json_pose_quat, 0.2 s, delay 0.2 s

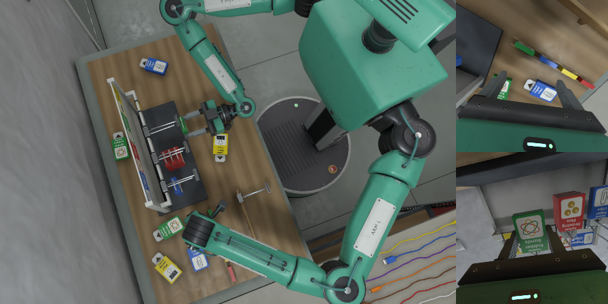R 568 -111 1009, 99 -11 -1, 11 99 0, 51. L 652 219 983, -1 0 -100, -22 97 0, 96. Base. Camera 595 251 2051, -11 -21 -97, -90 44 1
{"right": {"position": [0.568, -0.111, 1.009], "rotation": [0.703, 0.038, 0.709, -0.037], "gripper": 0.051}, "left": {"position": [0.652, 0.219, 0.983], "rotation": [0.003, 0.113, -0.994, -0.001], "gripper": 0.096}, "base": [0.000, 0.000, 0.000]}

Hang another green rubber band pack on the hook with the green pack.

{"right": {"position": [0.569, -0.112, 1.009], "rotation": [0.703, 0.038, 0.710, -0.035], "gripper": 0.048}, "left": {"position": [0.740, 0.219, 0.966], "rotation": [0.004, 0.052, -0.999, 0.001]}}
